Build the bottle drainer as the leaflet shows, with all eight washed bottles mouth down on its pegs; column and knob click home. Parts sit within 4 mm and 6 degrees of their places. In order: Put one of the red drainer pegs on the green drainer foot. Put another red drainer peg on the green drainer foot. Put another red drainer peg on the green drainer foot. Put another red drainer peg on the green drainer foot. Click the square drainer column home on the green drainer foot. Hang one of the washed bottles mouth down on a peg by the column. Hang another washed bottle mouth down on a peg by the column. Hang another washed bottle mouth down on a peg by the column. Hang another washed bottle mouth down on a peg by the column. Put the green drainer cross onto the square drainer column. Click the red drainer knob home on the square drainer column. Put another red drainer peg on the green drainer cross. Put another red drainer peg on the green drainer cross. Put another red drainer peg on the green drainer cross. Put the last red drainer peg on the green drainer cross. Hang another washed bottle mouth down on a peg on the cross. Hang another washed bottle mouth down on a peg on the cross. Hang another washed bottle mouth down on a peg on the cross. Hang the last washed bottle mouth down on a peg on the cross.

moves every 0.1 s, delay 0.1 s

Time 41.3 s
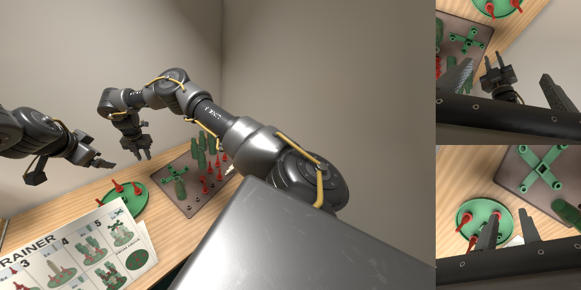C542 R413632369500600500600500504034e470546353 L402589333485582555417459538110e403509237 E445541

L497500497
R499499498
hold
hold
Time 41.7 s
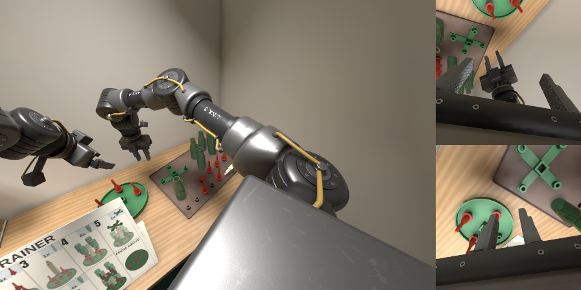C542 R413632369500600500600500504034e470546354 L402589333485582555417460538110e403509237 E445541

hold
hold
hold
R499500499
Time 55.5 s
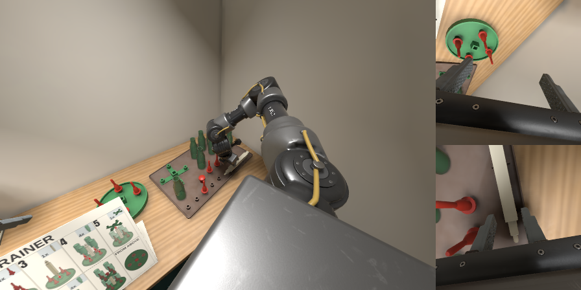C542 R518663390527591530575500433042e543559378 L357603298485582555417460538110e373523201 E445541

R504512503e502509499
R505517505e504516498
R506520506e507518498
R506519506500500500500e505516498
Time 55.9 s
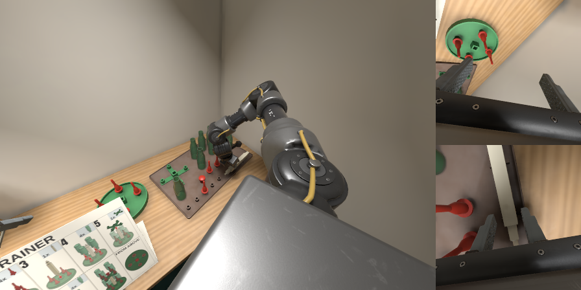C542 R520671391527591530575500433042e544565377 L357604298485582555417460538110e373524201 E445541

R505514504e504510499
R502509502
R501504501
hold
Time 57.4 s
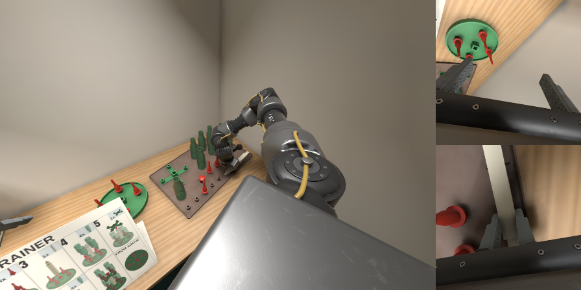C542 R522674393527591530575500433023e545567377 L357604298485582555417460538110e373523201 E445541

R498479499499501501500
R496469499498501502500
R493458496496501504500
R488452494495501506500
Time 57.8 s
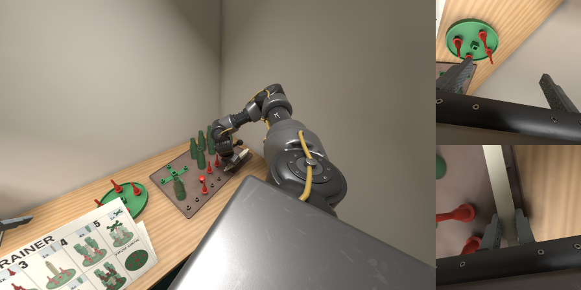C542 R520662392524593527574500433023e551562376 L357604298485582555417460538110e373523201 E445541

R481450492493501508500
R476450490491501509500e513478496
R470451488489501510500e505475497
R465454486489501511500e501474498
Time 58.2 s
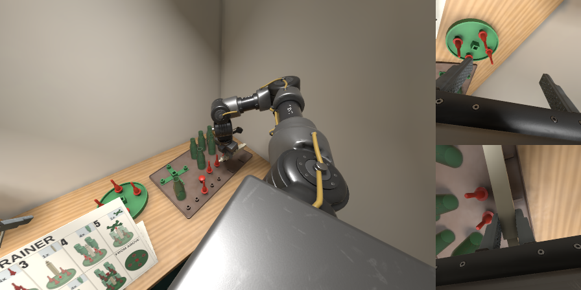C542 R510642388512598515573502431023e557553375 L357604298485582555417459538110e373523201 E445541

R462456484489502511500e496477499
R459457483490502511500e491476500
R457461482490501511500e488478500
R454463482489501511500
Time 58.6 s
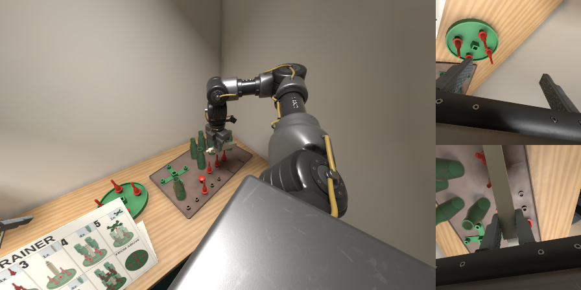C542 R494625381496600501571503429023e555544375 L357604298485582555417460538110e373524201 E445541

R452466482489501511500
R450467481490502511500
R449469480490502512500
R448471479490501512500
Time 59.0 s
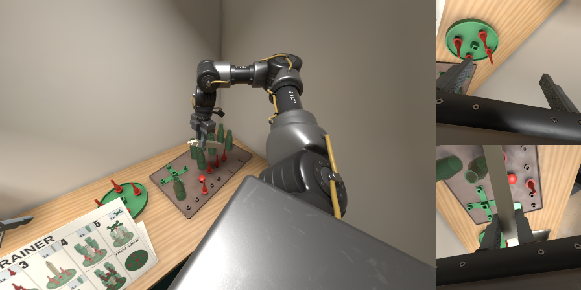C542 R474611374481597487568503427023e548539375 L357604298485582555417460538110e373523201 E445541

R448474479489501512500e480492501
R447476479489501512500
R446478480490502512500
R445480479490502511500
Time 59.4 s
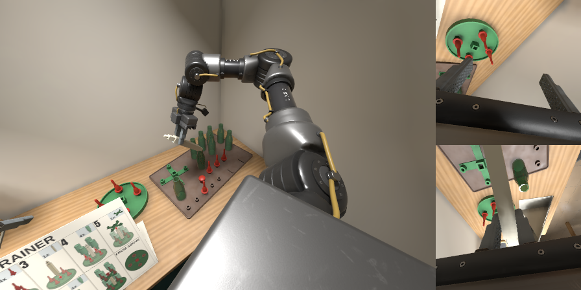C542 R453601365465590473567504425023e539537376 L357604298485582555417460538110e373524201 E445541

R445482479490502511500
R444483479490502512500
R444485479490502512500
R443488478489502512500
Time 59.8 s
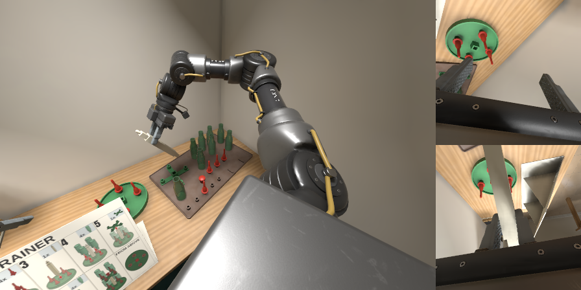C542 R430594356451579462564503424023e527539376 L357604298485582555417460538110e373524201 E445541

R443492478489502512500
R443495479490502512500
R444499480490502512500
R445504479490502512500e466524495
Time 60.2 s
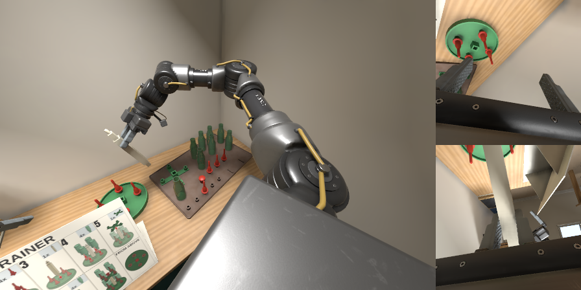C542 R406592348439563452563501422023e513547376 L357604298485582555417460538110e373524201 E445541

R449512481490502512500e468529493
R453521482490502511500e469535494
R462532486491502510500e476541492
R472540491494502508500
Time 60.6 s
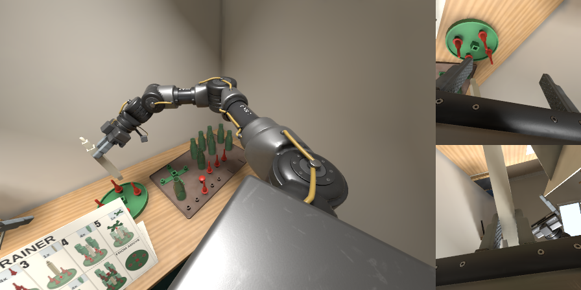C542 R387600340430546445561500421023e501560373 L357605298485582555417459538110e373524202 E445541

R485549495496502505500
R493551497
R498549499
R500539500
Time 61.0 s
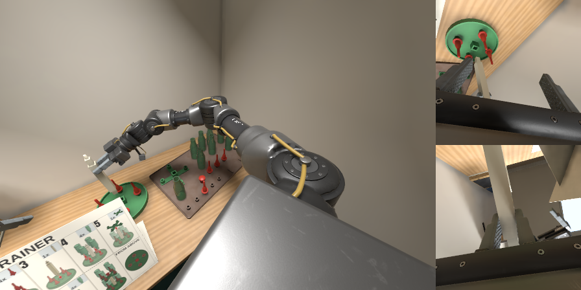C542 R383621339427541445560499420023e496574369 L357604298485582555417460538110e373523201 E445541

R501527500
R500515500
R500507500
hold
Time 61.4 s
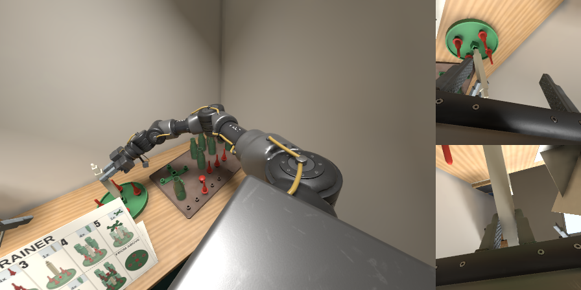C542 R383627339427541445560499420023e495579368 L357604298485582555417460538110e373523201 E445541

R501500500
hold
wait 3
R501501499500500501500
R501503499
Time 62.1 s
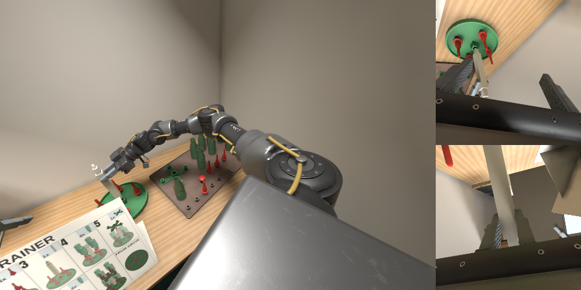C542 R383627339427541445560500420023e496579368 L357604298485582555417460538110e373523201 E445541

R501504500
R501504500
R501505500
R500505500
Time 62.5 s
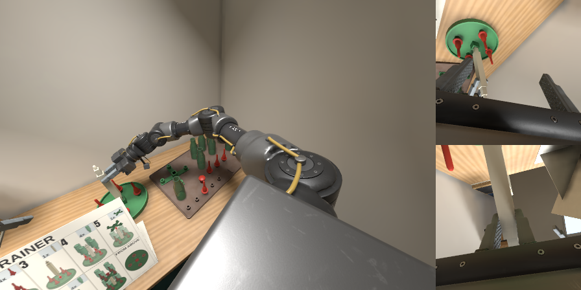C542 R383630338427541445560500420023e496580368 L357604298485582555417460538110e373523201 E445541

R500505500
R500505499
R500506499
R500505500
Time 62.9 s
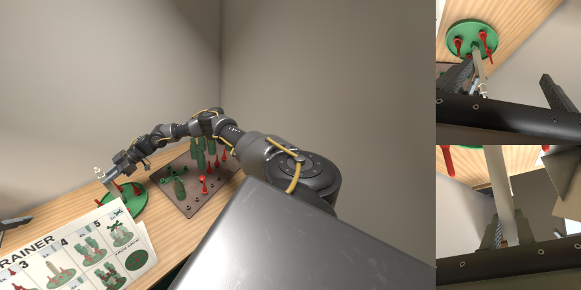C542 R383632338427541445560500420023e495582367 L357604298485582555417460538110e373523201 E445541

R500505500
R500505500
R500506500
R500505500
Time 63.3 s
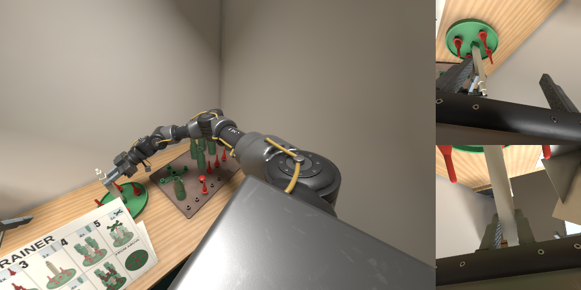C542 R383634339427540445560500420023e495583367 L357604298485582555417460538110e373523201 E445541

R500505500e499500499
R500505499e499500499
R500505499e499501499
R500507500
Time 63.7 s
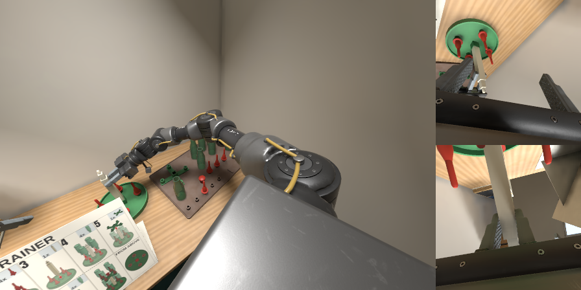C542 R383636339427541445560500420023e494583367 L357604298485582555417459538110e373524202 E445541

R500509500
R500511500
R499514500
R499516500
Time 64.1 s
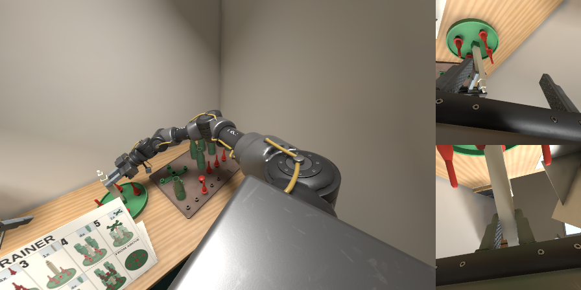C541 R382636339426539445560500420024e493584367 L356604298485582555417459538110e372524202 E445541

R499501501500500500500
R499501501
hold
hold
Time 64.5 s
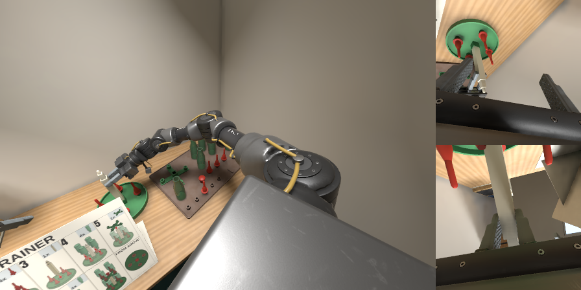C542 R383636338426539445560500420023e494584366 L357604298485582555417460538110e373523201 E445541

hold
hold
R501500500501500499500
R501499500
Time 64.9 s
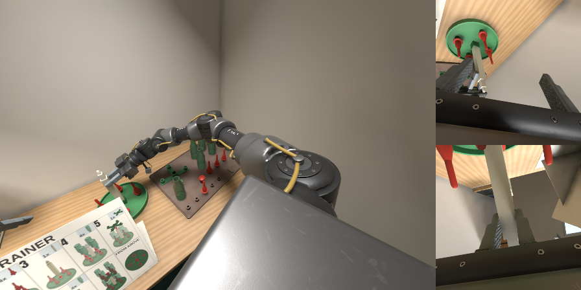C542 R383636339426539445560500420023e494584366 L357604298485582555417460538110e373523201 E445541

hold
hold
hold
R500499500501500499519
hold
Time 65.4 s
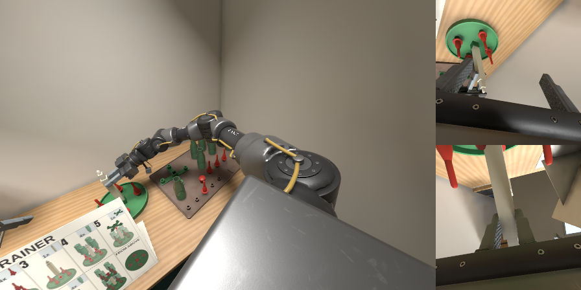C542 R383636338426539445560500420023e495584366 L357604298485582555417460538110e373523201 E445541

R501499500
R501500499500500499500
R502499501
R504498503
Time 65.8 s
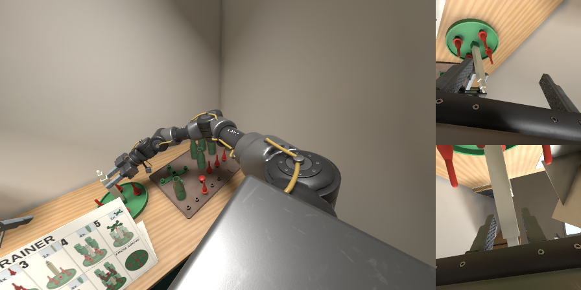C542 R383636339427540445560500420042e495583367 L357604298485582555417460538110e373524201 E445541

R509494507
R514489510
R516482512
R516474512
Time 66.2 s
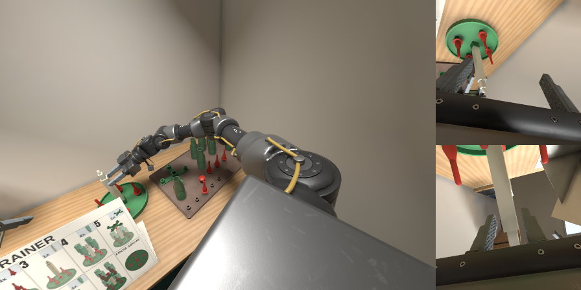C542 R387632342427540445560500420042e500580370 L357604298485582555417460538110e373524201 E445541

R513468509
R507466506
R503472502
R500480500
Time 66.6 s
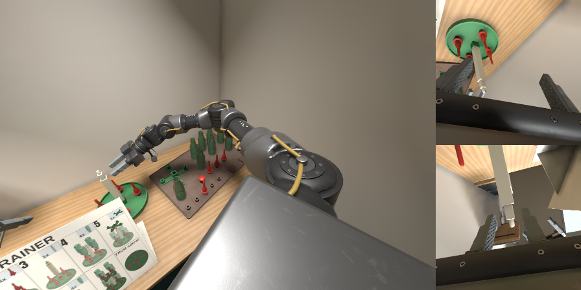C542 R391620345427540445560500420042e505573373 L357604298485582555417460538110e373524201 E445541

R500489499
R500495500
hold
Re500497500
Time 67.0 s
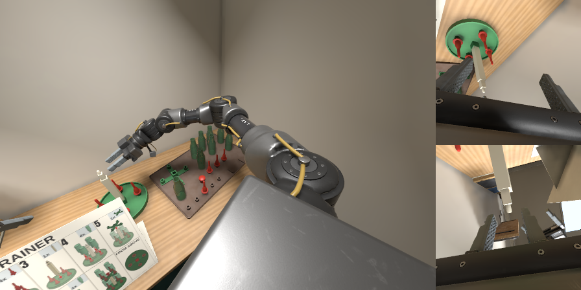C542 R392616345427540445560500420042e506572373 L357604298485582555417460538110e373524201 E445541

R500500500
hold
hold
B500500497
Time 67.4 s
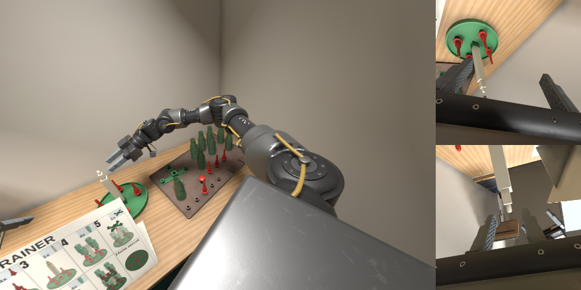C542 R392616345427540445560500420042e506572373 L357605298485582555417460538110e373524202 E445541

B500500488
B500500474
R502500502 L502500502 B500500460
B500500448
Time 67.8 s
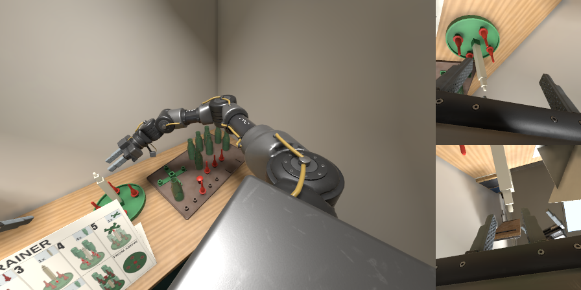C541 R392616345427540445560500420042e509572374 L357605298485582555417460538110e373524204 E445541

R503500503 B500500438
L501499502 B500500431
B501500425
R501499499 L501499500 B501500422
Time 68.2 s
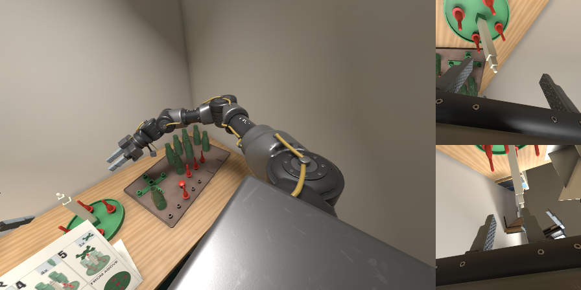C542 R392616345427540445560500420042e510571373 L357605298485582555417460538110e373524206 E445541

B500500422
B500500425
B500500429
B500500436
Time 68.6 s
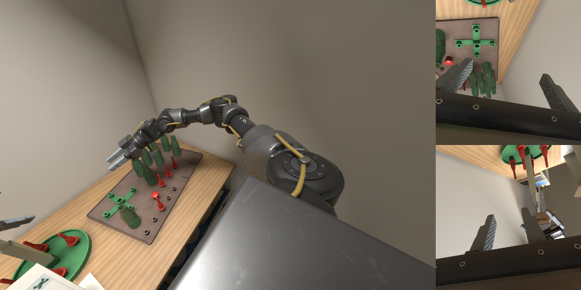C542 R392616345427540445560500420042e510571373 L357605298485582555417460538110e373524205 E445541

L499500498 B500500447
R499500498 B501500457
R498500498 B500500471
L499500498 B500500485
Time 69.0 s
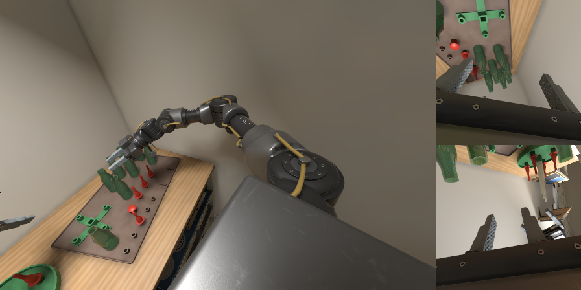C542 R392616345427540445560500420042e507572373 L357605298485582555417460538110e372524203 E445541

R498500497 L499500497
hold
L499500498
hold
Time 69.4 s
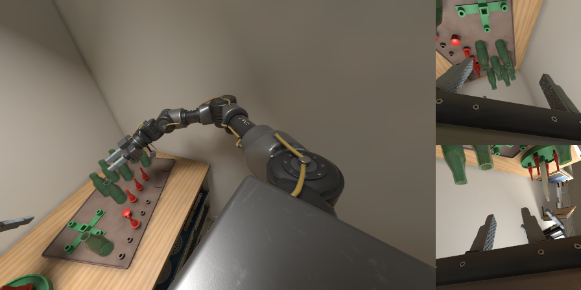C542 R392616345427540445560500420042e506572374 L357605298485582555417460538110e373524202 E445541

hold
hold
E510500
E534499
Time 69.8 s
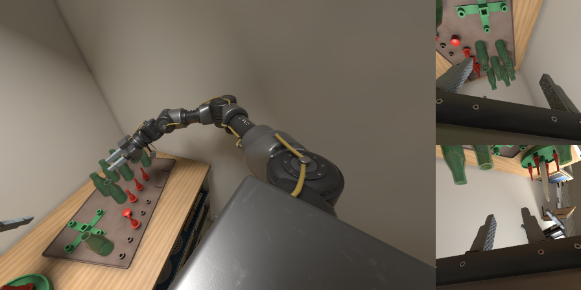C542 R392616346426540446559500420042e507572373 L357605299486582555417460538110e373524202 E445541

E567498
E600497
L500500500 E621497
E627497
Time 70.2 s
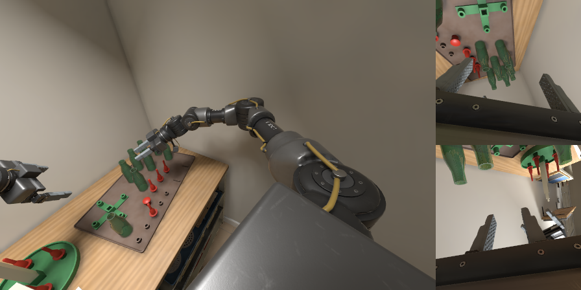C541 R439616375412540474529500404042e556572362 L390605343505582557435460564110e372524247 E465541

E616498
E588498
E553499
hold
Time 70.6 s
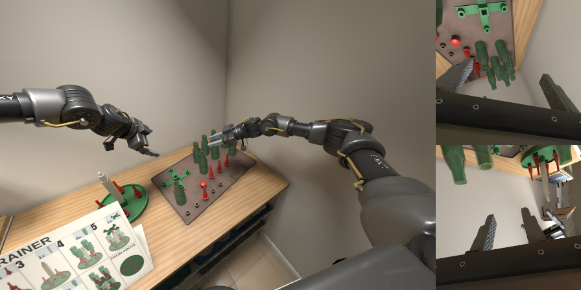C541 R501617387409540510489500401042e604572330 L443605376527582550465460584110e389524295 E488540

hold
hold
hold
hold
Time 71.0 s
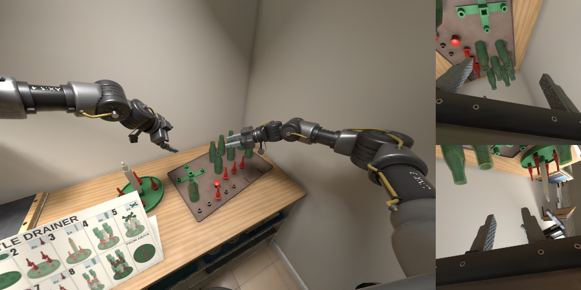C540 R510617386410540515484500401042e609572324 L451605379530582549470460586110e393524301 E491540

hold
R499497500500500498514
R498495502500499495500
R495494506499498491500
R493498509498498487500
R491504512498498484500
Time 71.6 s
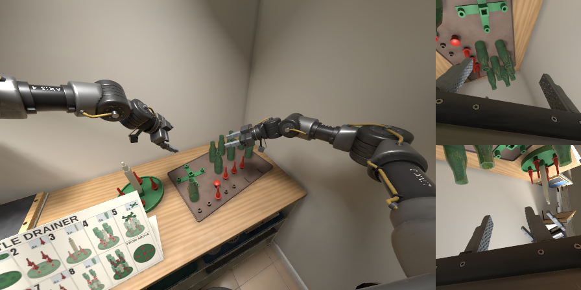C540 R508615388413548513486500401056e604566327 L451605379530582549470460586110e393524301 E491540

R491514513498497481500
R492523511498497479500
R495529508498497479500
R497533506498497480500
